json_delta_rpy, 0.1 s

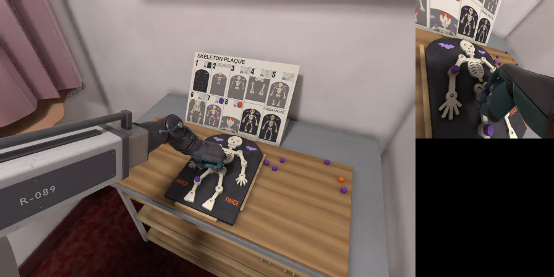R 631 56 811, 0 -1 -100, 87 -49 0, 0, tips 18 34 104, 18 62 104, 7 35 82, -9 30 74, -18 31 66. Base. Camera 297 -323 1382, 49 57 -66, 72 -69 -6

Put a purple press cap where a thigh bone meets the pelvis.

{"arm": {"position": {"x": 0.1, "y": 0.3, "z": -1.7}}}
